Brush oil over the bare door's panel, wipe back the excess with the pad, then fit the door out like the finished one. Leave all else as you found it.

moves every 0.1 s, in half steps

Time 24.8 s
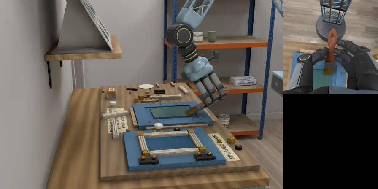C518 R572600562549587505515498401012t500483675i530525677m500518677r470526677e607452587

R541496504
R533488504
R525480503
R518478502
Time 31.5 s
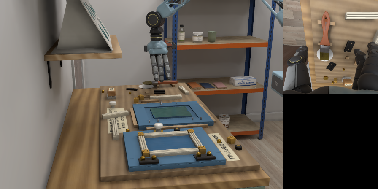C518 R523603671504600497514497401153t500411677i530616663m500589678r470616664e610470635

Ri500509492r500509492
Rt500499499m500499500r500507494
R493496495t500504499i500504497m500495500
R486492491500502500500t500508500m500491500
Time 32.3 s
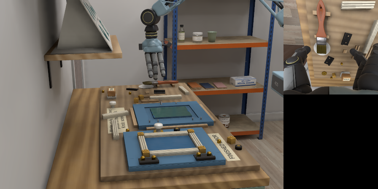C518 R516600665503600496513496401127t500423677i530625657m500573678r470625657e607471634

R445482463497502501500t500506499m500489499
R439482458t500506500m500489500
R437484458497502501500t500507500m500490500
R436486455497502501500t500508500m500489501
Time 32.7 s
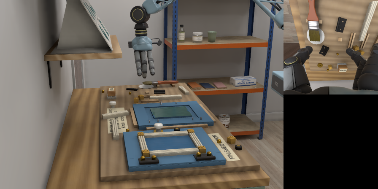C518 R502596657503600494511494401107t500429676i530625657m500560678r470625657e600474631

R436490455497502501500t500509500m500489500
R436492455497502501500t500509500m500495500
R434496454497502501500t500509500m500495500
R435498457497502501500t500509500m500497500
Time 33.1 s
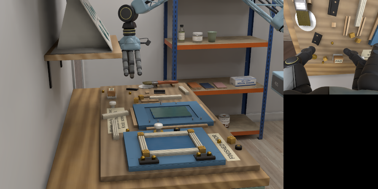C518 R488594647503600492510492401090t500439676i530625657m500552678r470625657e591480627

R437504458497502501500t500509500
R437506458497502503500t500500499i500499501m500496500
R442508460t500509500i500496504m500481498r500496504
R447512464497502501500t500499500i500499500m500499500r500501500
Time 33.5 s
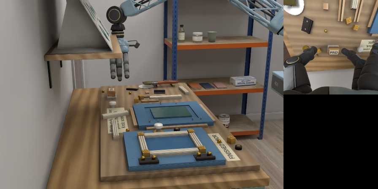C518 R475596638502600490508490401073t500445676i530623658m500541678r470624658e582488624

R453516470t500503500i500501499m500504500
R462520475t500504500m500508501r500501499
R476520483499500502500t500503500m500505500
R486516491r500501499
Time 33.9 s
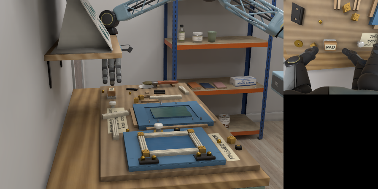C518 R467600633502599489508489401077t500448676i530625656m500548678r470623659e575495621

R493514495r500502498
R495510496
R497506497
R500504500r500503497
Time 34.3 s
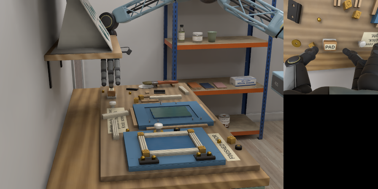C518 R466602632501599489508489401078t500448676i530625656m500549678r470622659e574497621

hold
hold
hold
R499502497500502500500t500503500m500496500r500502498
R499508497t500505500m500495500
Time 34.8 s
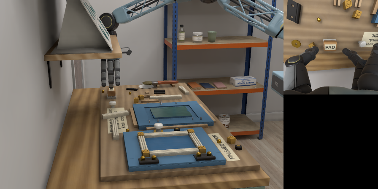C518 R466603632501599489507489401076t500449676i530625656m500548678r470622660e574497621

R499516497500502500500t500501500m500499500
R499522497t500508499i500497503m500488499r500502498
R499526497t500501500i500499500m500499500r500504497
R500528500t500506499i500499501m500492499r500503497
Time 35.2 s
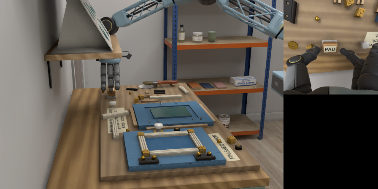C518 R466608632501599489506489401065t500454676i530623659m500542678r470622659e573499621

R502524501t500499500i500501499m500504500r500504496
R502516501i500504496r500502498
R500508500i500503497
R500506500t500499500
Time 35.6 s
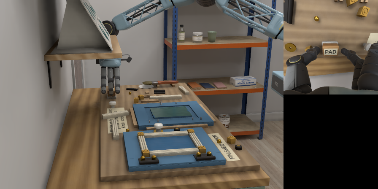C518 R466611632501599489506489401068t500453676i530622659m500544678r470625657e572501622

Ri500503497
hold
Ri500504496
hold
Rt500502500i500503497m500499500
R500500500t500505500m500495500
R498502499
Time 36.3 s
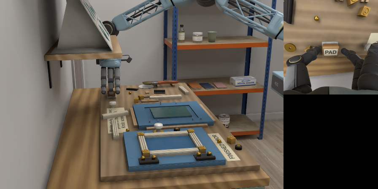C518 R466611632501599489506489401066t500455676i530622660m500543678r470625657e572501622

Rt500505500i500503497m500495500
Rt500505500m500496500
Rt500505500m500495500
Rt500505500
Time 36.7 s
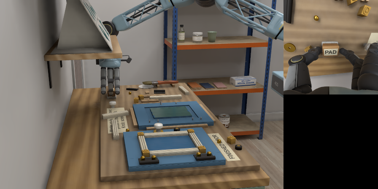C518 R466612632501599489506489401055t500460676i530621660m500538678r470625657e572501622

Rt500505500m500496500
Rt500505500m500496500
Rt500503499m500495499r500499501
Rt500512497i500501499m500481495r500494505
Rt500520494i500497502m500468489r500493506
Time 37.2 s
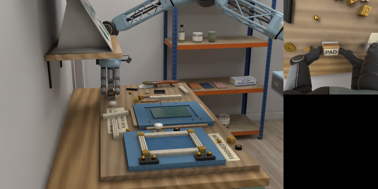C518 R466612632501599489506489401048t500464676i530620661m500534678r470623658e572501622

Rt500524492i500494505m500465487r500492506
Rt500525492i500493505m500465487r500492506
Ri500495504r500492506
Ri500496503r500492505
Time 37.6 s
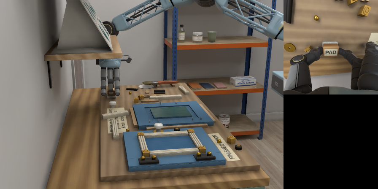C518 R466612632501599489506489401043t500466675i530612668m500531677r470614666e572501622

Ri500495503r500492505
R502496501i500497502r500492505
R503490499r500492505
R511482498500502500500i500497502r500492505
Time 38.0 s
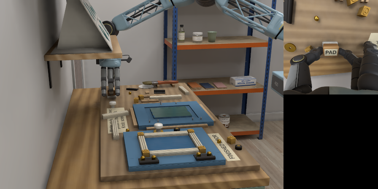C518 R466611632501599489506489401042t500466675i530608670m500531677r470604672e572500622

R526472499500504500500i500497501r500492504
R551464495500510500500
R573464486498518499500i500498501e560422505
R588466470498532499500i500495503r500497501e571410498
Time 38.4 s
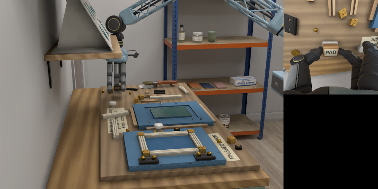C518 R476604630500599489498489401042t500466675i530604672m500531677r470596676e581488622

R593472455500546500500e572404478
R588476434501560498500
R576480415499570497500
R556486406499574497500
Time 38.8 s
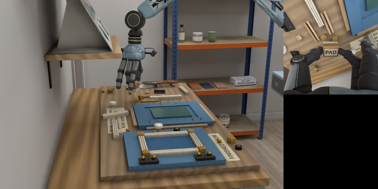C518 R495599617494599490456489411042t500466675i530600675m500531677r470594676e595468612

R544492403499572497500
R534496402499570497500
R530498402501566498500
R527502399501562498500
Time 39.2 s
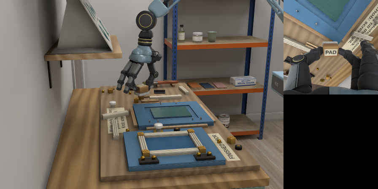C518 R503598596491599494417489446042t500466675i530600675m500531677r470594676e600458594

R527506397500554500500
R530512400500548500500
R533516405500540500500
R534520414499530497500
